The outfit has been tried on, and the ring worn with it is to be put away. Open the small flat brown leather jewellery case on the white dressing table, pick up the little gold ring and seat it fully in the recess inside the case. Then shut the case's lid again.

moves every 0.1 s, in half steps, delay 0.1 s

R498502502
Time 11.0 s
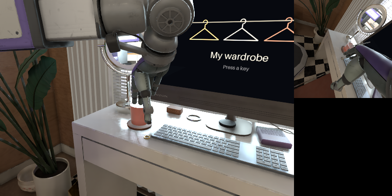C517 R499538354500600500474500597093t515490622i521603619m504605623r487605619l472601598e485491331

Rm500499500
Ri498500500m500485501r500493502l500498501
Ri496500500m500461494r500464501l501481507
Ri495500500m501443477r501442485l504457503
Rm502451466r503441464l509441481
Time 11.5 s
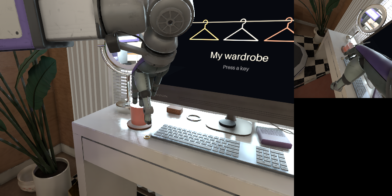C517 R499538354500600500474500597084t515490622i518603619m504576621r487581622l472589604e485491332

Rm502472472r504464462l509454467
Rm501490485r503486474l506477471
Rm501497494r501496489l503494489
Rr500499495l501499498
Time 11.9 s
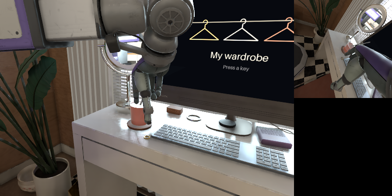C517 R499538354500600500474500597065t515490622i516603619m506537589r491532582l481534574e485491332

R498506500l501499498
R498520500e500512500
R498536500r500499498l501500498e500528500
R498542502e500534500
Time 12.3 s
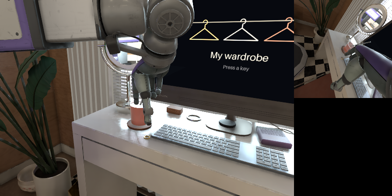C517 R499540354500600500474500597064t515490622i516603619m507536587r491532579l481532572e485495331

R498534502r500500499l501500499e500526500
hold
hold
hold
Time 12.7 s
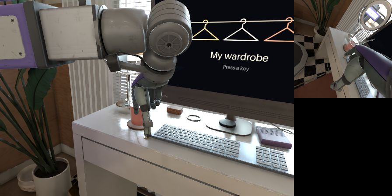C517 R499546354500600500474500597064t515490622i516603619m507536587r491531578l481532571e485499331

hold
hold
R500500518502502491500t500504500i500497501
R500494537504504483500t500507500i499494502
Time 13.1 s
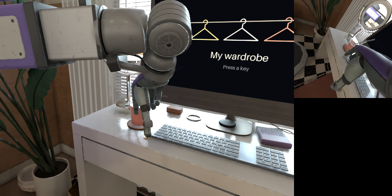C517 R499546355501600501474500597063t515491622i516603619m507536587r491532578l481532571e484499332

R500484564507508474500t500510500i499491502
R499472582508510472500t500510500i499490502
R499462597511512473500t500510496i500491498
R499454598510512479500t500511489i500491492
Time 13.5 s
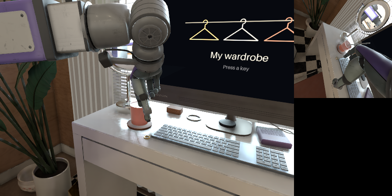C517 R500540370519598505480499598044t515504621i515590621m507536587r491532578l481532571e475495342

R497448599512514487500t500510487i500491487
R495442597511514494500t501509489i501491487
R490440596512516499500t501509493i502491492
R488440595511516502500t501509495i502490496
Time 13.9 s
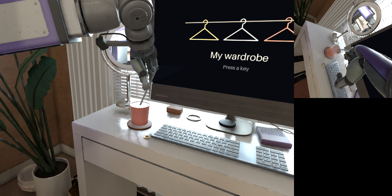C517 R499529388524597508490494599025t516517607i516578606m507536587r491532578l481532571e469488354

R480440595508518507500t501509497i501490499
R473444594504518507500t501504498i501494499
R466448596500522508500t501504500i501496500
R460454597496524509500t500503500i500498500
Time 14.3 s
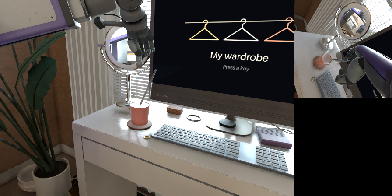C517 R495518407521598507503492600012t517525604i518569605m507536587r491532578l481532571e464479369

R453464594490528510500t500501500i500499500
R447474587486530509500t500503498i501495498m500500498r500499498l501500499
R445486575481532506500t500499500i500499500m499500500r500500499l501500500
R445496565478532503500t500501500i500499500
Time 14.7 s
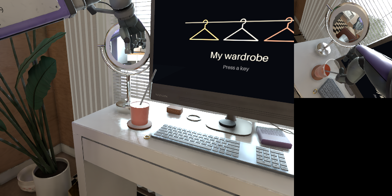C517 R485512423515599494523502597008t517528603i518565604m506536586r491531577l482532570e454472387

R445506557478530501500i499502501m500500501
R445512549477530499500
R448516542477528499500
R451516537479526496500
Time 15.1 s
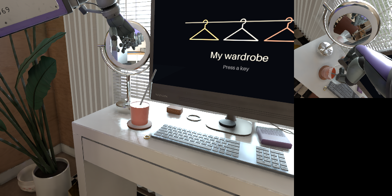C517 R474514432512596476542517589008t517528604i518567605m506536587r491532578l482532570e442471403

R461514529485520497500
R471512519489516496500
R486508509
R495506503
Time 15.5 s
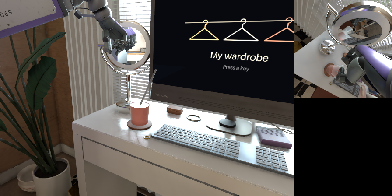C517 R469515436511594467553523582008t517528604i518567605m506536587r491532578l482532570e436472411

hold
hold
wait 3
R498504500
hold
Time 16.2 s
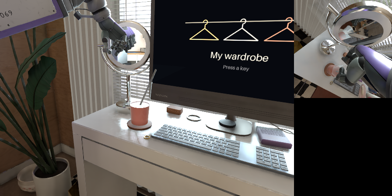C517 R468516436511594467552523582008t517528604i518567605m506536587r491532578l482532570e436472411

hold
hold
R519522502504496501500
R536542506510490500500
R550564512514486499500
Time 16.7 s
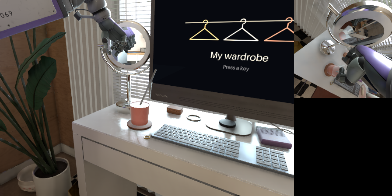C517 R470518436511594468551522583008t517528604i518567605m506536587r491532578l482532570e439475410

R550574516516484497500
R545582521517484494500
R540586524516484490500
R533590528514488489500
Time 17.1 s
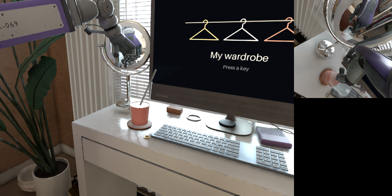C517 R480532440516597479542512590008t517528604i518567605m506536587r491532578l482532570e446488408

R529590529512490487500
R524592525509492484500
R521594522504496481500
R516596519502500479500
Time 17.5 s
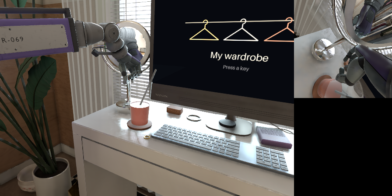C517 R486550446525596487537503593008t517528604i518567605m506536587r491532578l482532570e447504409

R516598515499504478500
R517594513500506480500
R521588512498506482500
R523574513499504488500
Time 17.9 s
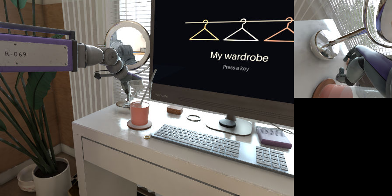C517 R490568448537592485540499592008t517528604i518567605m506536587r491532578l482532570e446521412

R523560513502502491500
R522544516503498497500
R516532519504496501500
R506518525505494505500
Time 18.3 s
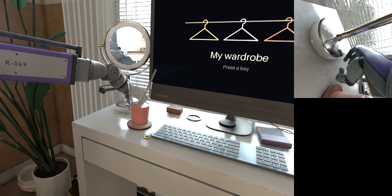C517 R495578451541590486540496592008t517528604i518567605m506536587r491532578l482532570e449529415

R496508528504494507500
R490502531504492509500
R490502531504492509500
R487502534504492509500
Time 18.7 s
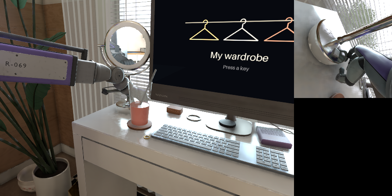C517 R495580457537592490537496593008t517528604i518567605m506536587r491532578l482532570e452530418

R485502536502492508500
R485502536500492508500
R485500534500492508500
R485500534502492508500i500501499
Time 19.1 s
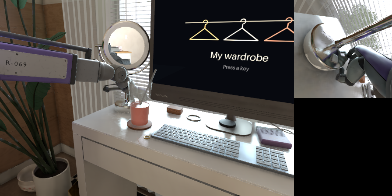C517 R493580463532595492533497594008t517528604i517567606m506536587r491532578l482532570e454529423

R485500534501492506500
R485502534499492506500i500500499
R486502532499492506500
R489502523t502501500i500499499
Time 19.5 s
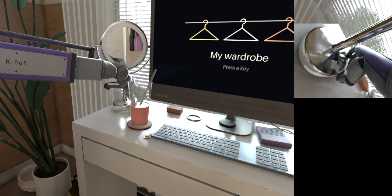C517 R491580469528596494528498596010t515527604i517568605m506536587r491532578l482532570e455528427

hold
Rt504501500
Rt504502499
Rt503504498i500497499m500500498r500499499l501500499
R507500503500502500500t504502501i500499503m500500499
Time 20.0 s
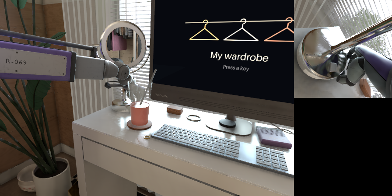C517 R490580471526596495526498596010t514527604i518568605m506536586r491531578l482532570e456528428

R525496503499506496500t502493510i498510513l501500500
R552490503498510492500t501478516i497526516m500500501r500500501
R576486502497516488500t497472514i498527510
R595484504497520486500t500480506i500516502l500501501
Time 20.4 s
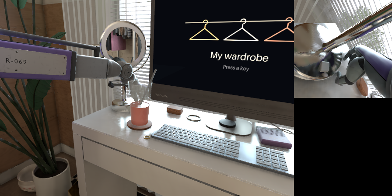C517 R499578472530595492532498595041t516507620i515591621m506536586r491531578l482532570e461527431

R604484506499526484500t502489502i501507499
R596486510503530485500
R578486512508530488500t499498501
R560488512510530490500t498499500
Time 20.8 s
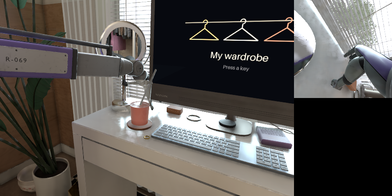C517 R518575473535593488548493587055t517497622i516597620m506536586r491531579l482533571e471527436

R543490511512530491500
R531492510515532495500
R524492507520532496500
R521492504520530498500
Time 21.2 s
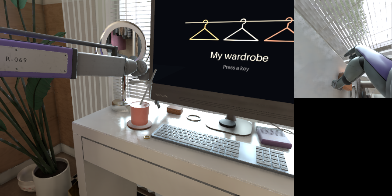C517 R525573475536593489565483574055t515496622i516597620m506536586r491531579l482533571e474528440

R519494502522528497500
R516494501522528499500
R516496499522528499500
R516496499523528501500
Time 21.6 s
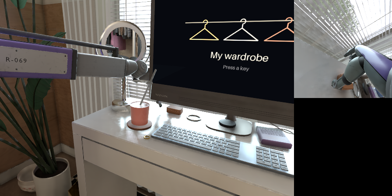C517 R529572476535594496578473557055t515496622i516597620m506536586r491531579l482533571e474529441

R518498498523528501500
R518498496523528501500
R518498496521528502500
R518500496521528502500
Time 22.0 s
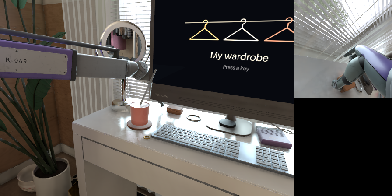C517 R532571475533594504587467537055t515496622i516597620m506536586r491531579l482533571e475530442

R518500498521530504500
R520502498520530506500
R520504498518528508500
R520506498516528509500
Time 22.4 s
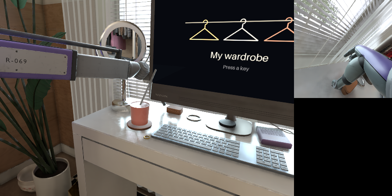C517 R536571475531594511593468515055t515496622i516597620m506536586r491531579l482533571e478531445

R520508498515528511500
R518508496513526514500
R515508495513524514500
R510504492511526514500
